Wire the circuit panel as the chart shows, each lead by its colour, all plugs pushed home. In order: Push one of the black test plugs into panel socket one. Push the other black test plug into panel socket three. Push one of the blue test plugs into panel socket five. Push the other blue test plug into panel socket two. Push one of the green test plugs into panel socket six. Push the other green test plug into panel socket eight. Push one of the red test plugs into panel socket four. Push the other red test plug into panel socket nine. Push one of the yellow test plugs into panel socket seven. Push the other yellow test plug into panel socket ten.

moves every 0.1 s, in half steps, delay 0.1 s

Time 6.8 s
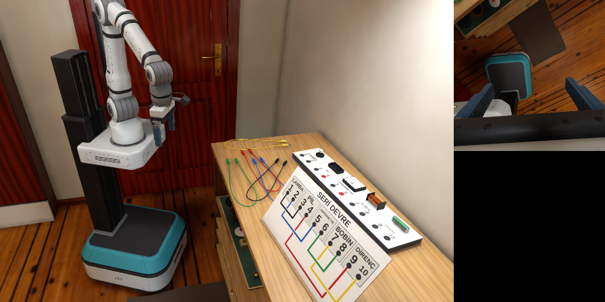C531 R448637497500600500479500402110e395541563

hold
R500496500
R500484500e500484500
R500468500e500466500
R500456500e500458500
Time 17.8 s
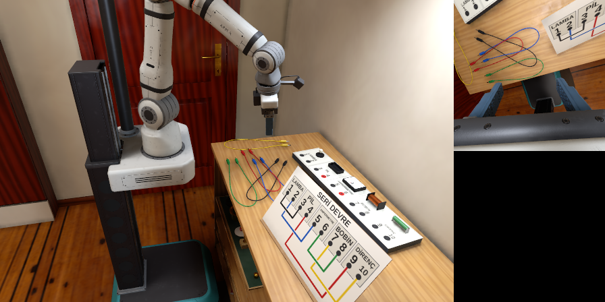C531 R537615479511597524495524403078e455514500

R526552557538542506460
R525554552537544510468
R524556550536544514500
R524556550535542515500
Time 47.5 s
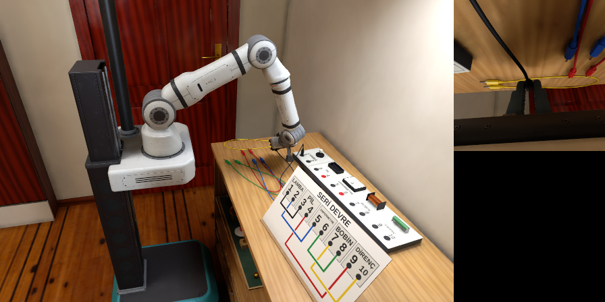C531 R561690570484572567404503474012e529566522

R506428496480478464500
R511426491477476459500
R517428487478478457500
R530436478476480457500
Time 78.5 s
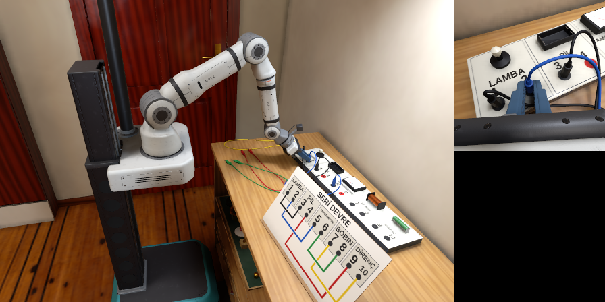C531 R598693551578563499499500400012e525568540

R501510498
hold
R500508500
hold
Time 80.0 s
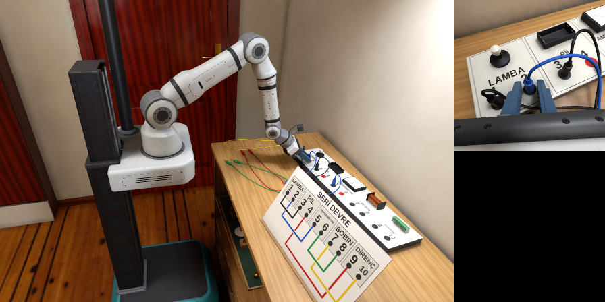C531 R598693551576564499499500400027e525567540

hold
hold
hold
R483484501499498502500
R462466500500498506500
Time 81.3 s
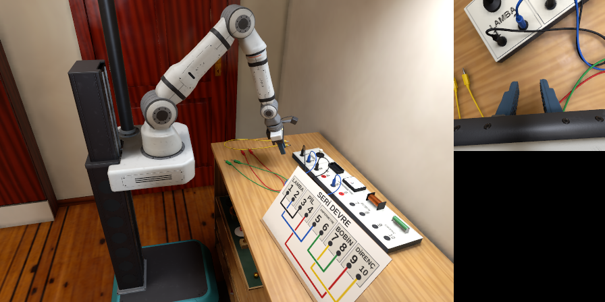C531 R565683552533594511484517403032e510544532

R417502503516512554500
R421500504514512553500
R423500505514512553500
R425500505512512554500
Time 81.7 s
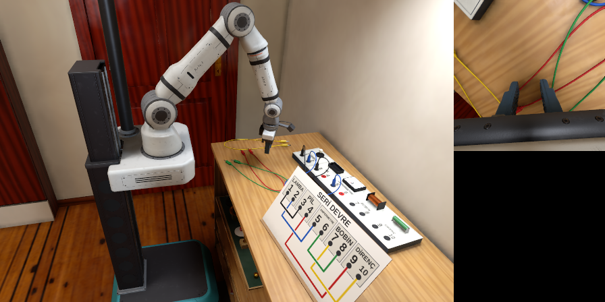C531 R548683553497598520468518407032e509542528

R427502504512512554500
R430506503510512554500
R430514503508510553500
R434522504507506551500
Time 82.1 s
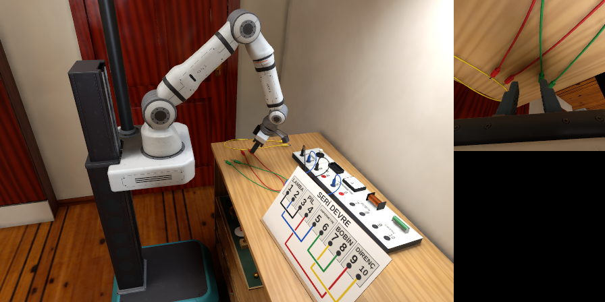C531 R532684554462588529454509411032e515547526

R453530504503504537500
R474532502500500519500
R487520500
hold
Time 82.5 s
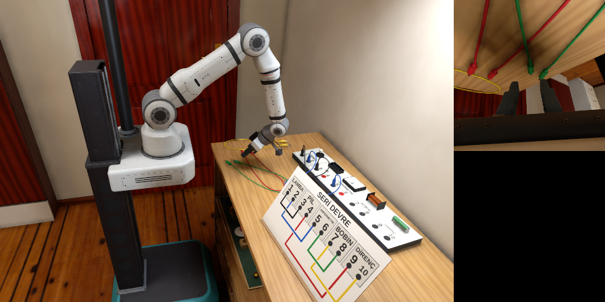C531 R523690554444577531452500412032e523557527

hold
hold
R491512503503504503500
R480526508504506508500
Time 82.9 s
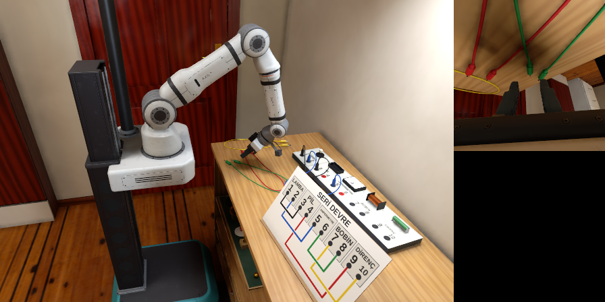C531 R523690554444577531452500413032e523558527

R475534511506506508500
R477536513506506508500
R480534510504504506500
R485528508501500504500
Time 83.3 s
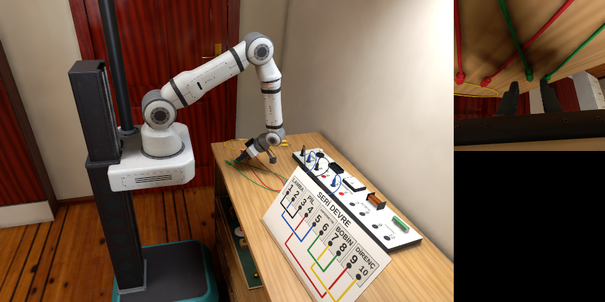C531 R518698556441572537448500415032e528565528

R490520505
R494514504500500500500
R497512501
R500510500
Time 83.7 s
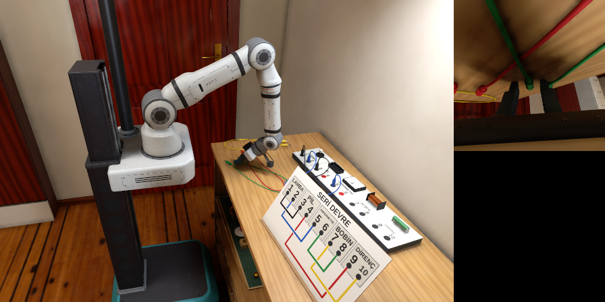C531 R516702557440571537448499415032e530570529

R500504500
hold
hold
R500504500500500500468
hold
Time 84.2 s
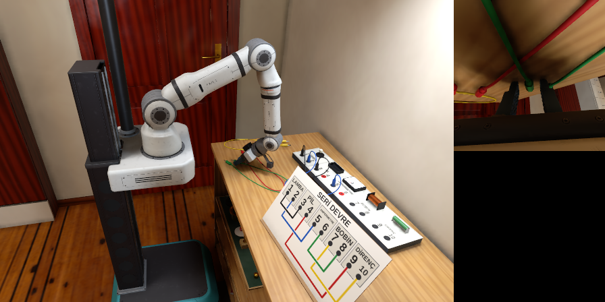C531 R516702557440570537448500415032e530571529

R500504500498500499500
hold
hold
hold
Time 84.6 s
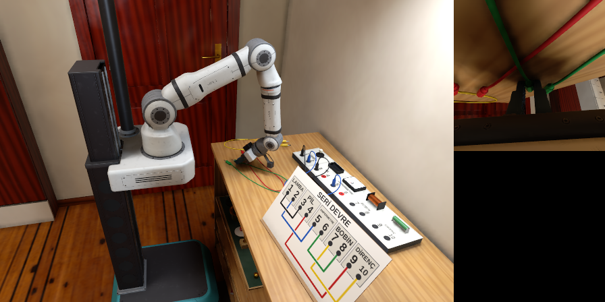C531 R516702558440571537448500415012e530571529

hold
hold
R496480499499498496500
R497454497497496489500
R501422498499492479500
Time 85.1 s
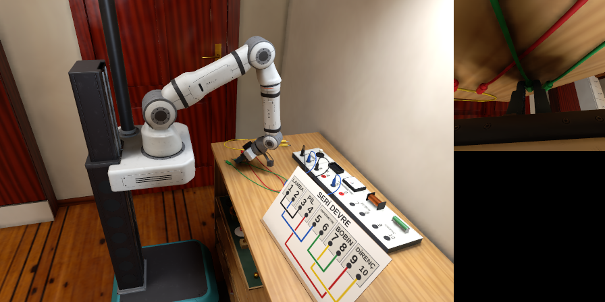C531 R516700558441572537448501414012e529569529

R506404496498488468500
R513398492498486461500
R521400488498488460500
R539410477499492458500
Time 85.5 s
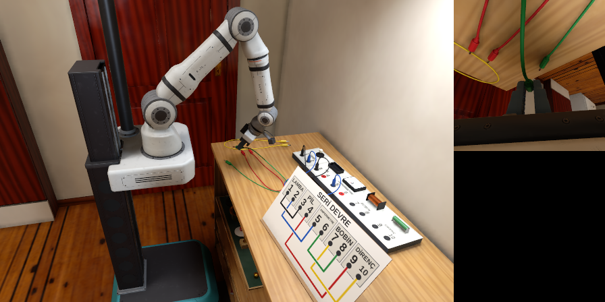C531 R518679556458585531458512410012e513545528

R560424465497498457500
R580448454495502458500
R594472450493504462500
R603490449492504466500
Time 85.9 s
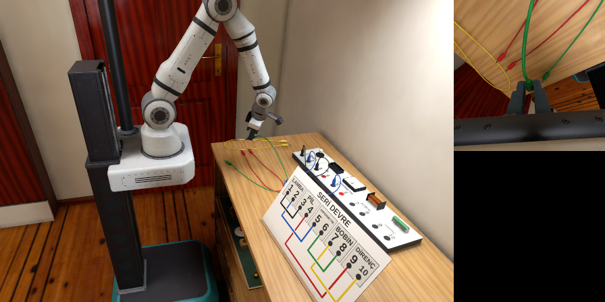C531 R532665548487595529464523409012e495529520

R603498447490504467500
R603502447488504467500
R605502448487504468500
R605502448486502470500
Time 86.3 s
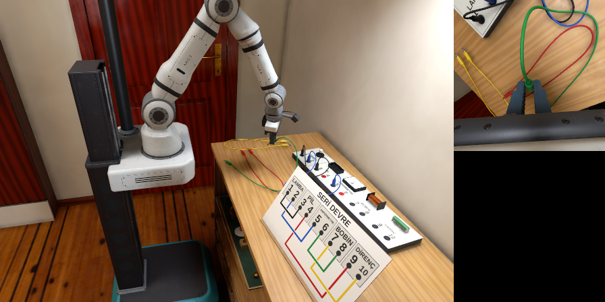C531 R555664537511597522468525409012e497529515

R605502448486502470500
R605502450486502470500
R605502450486500470500
R605502450486500470500
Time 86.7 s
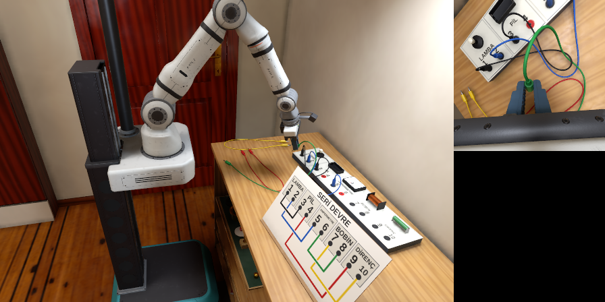C531 R578664527532594513472523407012e503533512

R605502450486500470500
R603502449486500472500
R603502449484500472500
R603502447484500472500
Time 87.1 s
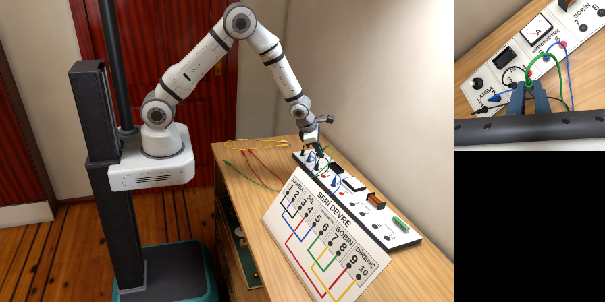C531 R600664516551586505477519405012e511540510

R601504447484500472500
R595504440484502472500
R578506435485502476500
R516518436483502486500
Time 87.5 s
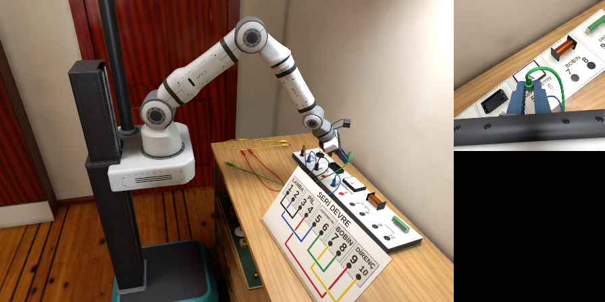C531 R622664504568573495480512403012e520549506

R458536442485502495500
R452566466487498502500
R479590487488496505500
R501584498
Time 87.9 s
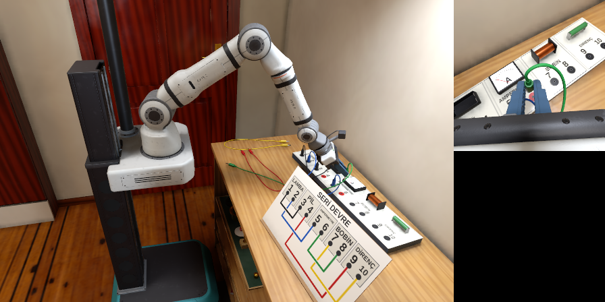C531 R617674494570570488481503402012e523554502

R506554502497498501500
R501522503
hold
hold
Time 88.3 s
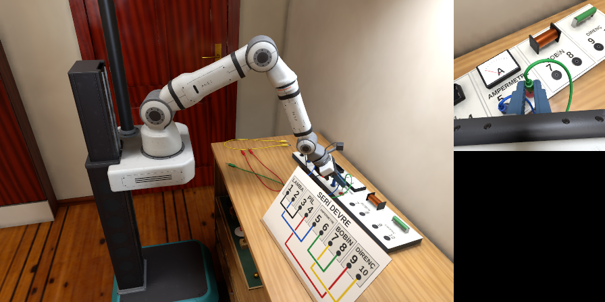C531 R618684494570571487482500402012e529563502

R500500500
hold
R503508499
R503514499
R503516499
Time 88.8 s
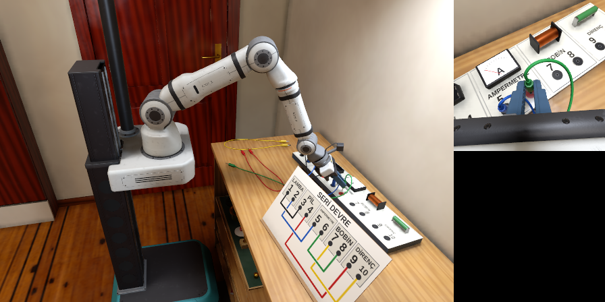C531 R618686494570571487482500402012e529564502

R500514500
R500510500
R500510500
R500510500
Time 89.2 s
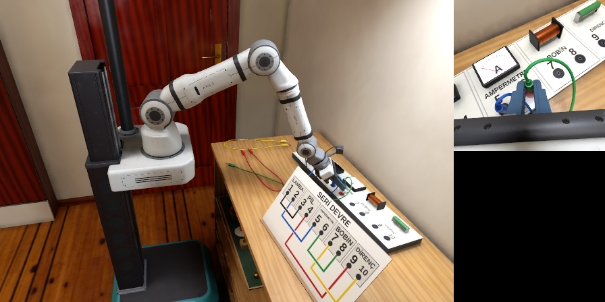C531 R618688494570571487482500402012e531566502

R498508499
hold
hold
R500500500
hold
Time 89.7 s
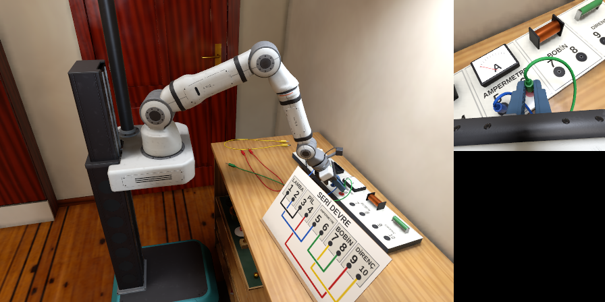C531 R618690494570571488482500402012e531567502

R500502500
R500506500
R500512500
R500518500
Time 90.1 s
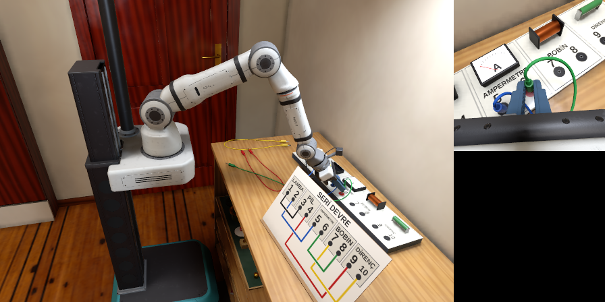C531 R618690494570570487482500402012e532567502

R500522500499500502500
R500520500
R500526500
R500528500
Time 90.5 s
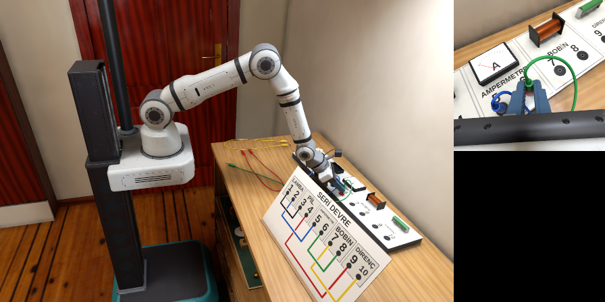C531 R618691494571569487482500402012e533569502

R500528500
hold
hold
R501512498
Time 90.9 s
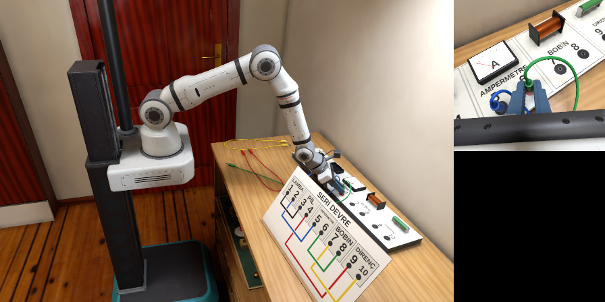C531 R618693494571569487482500402012e533571502

R501508498
R501506498
hold
hold
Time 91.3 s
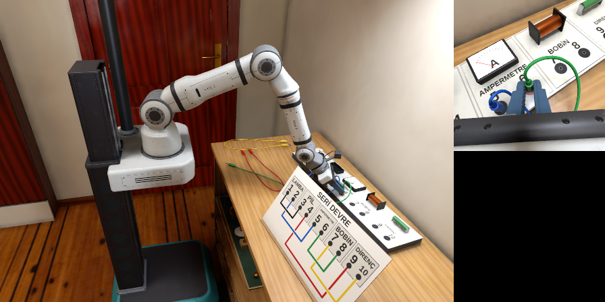C531 R618693494570570487482500402012e533570502

R500504500
R500502500499500502520
hold
hold
hold
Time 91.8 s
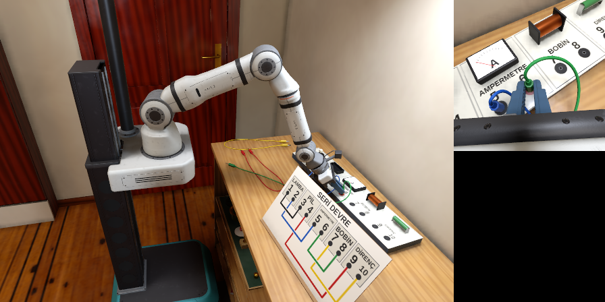C531 R618693494570570487482500402012e533570502

hold
hold
hold
hold
R496476501501500498500
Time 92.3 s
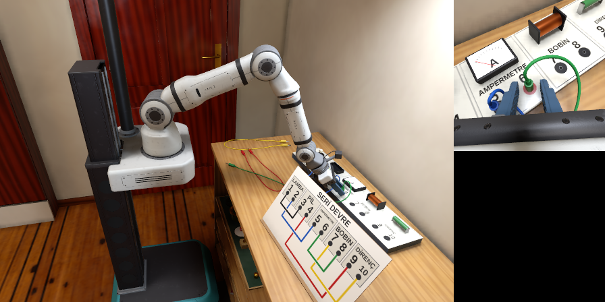C531 R618694494569571487482500402032e533570502

R494448500503502497500
R504420501507504498500
R510408503510506501500
R478422516515506511500
